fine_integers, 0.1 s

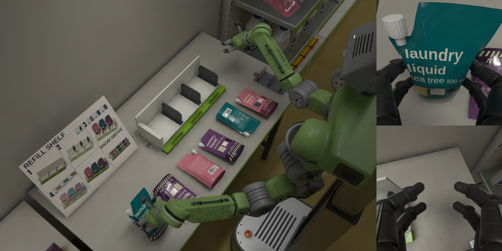R 659 -353 999, 68 -19 -71, -26 -97 0, 46, tips 19 -30 147, 18 31 147, -18 31 147, -18 -30 147. L 452 515 908, 53 3 -85, 5 -100 0, 77, tips 18 47 147, 18 -46 147, -18 -46 147, -18 45 147. Base. Camera 46 801 2195, 34 -45 -83, -80 -60 0
65889,-35310,99891,27886,-3677,11464,4565,1864,-3036,14694,1842,3129,14675,-1842,3100,14668,-1842,-3048,14665,45157,51486,90780,-30085,-704,-8545,7701,1834,4743,14661,1842,-4558,14684,-1842,-4574,14703,-1842,4522,14703,0,0,0

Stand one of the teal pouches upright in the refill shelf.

65888,-35331,99864,27896,-3685,11464,4615,1864,-3056,14698,1842,3164,14687,-1842,3075,14644,-1842,-3089,14722,47031,51456,92551,-28972,-417,-11785,6248,1839,4289,14657,1842,-4069,14682,-1842,-4074,14703,-1842,4122,14703,-13,-6,0
